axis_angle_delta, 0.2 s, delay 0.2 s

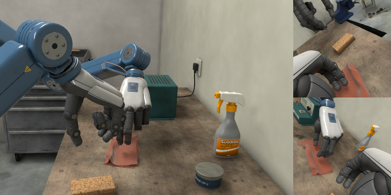R 650 -198 159, -10 11 -99, 81 59 -1, 50, tips 22 30 176, 34 102 178, 9 102 178, -14 57 93, -30 55 85. L 722 40 54, -3 0 -100, 0 100 0, 51, tips 22 -30 177, 33 -102 178, 9 -102 178, -14 -57 94, -30 -55 84. Camera 762 -856 469, 3 95 -30, 100 -2 4

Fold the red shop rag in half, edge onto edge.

right position: 0.0 0.0 0.0; gripper: 5.0; thumb: 0.0 0.0 0.0; middle: 0.0 0.0 0.0; ring: 0.0 0.0 0.0; little: 0.0 0.0 0.0
left position: 0.0 0.0 -1.0; rotation: 0.14 -0.11 0.98 0.2; gripper: 5.0; thumb: 0.0 0.0 0.0; index: 0.0 0.1 0.0; middle: 0.0 -0.1 0.0; ring: 0.0 0.0 0.0; little: 0.0 0.0 0.0
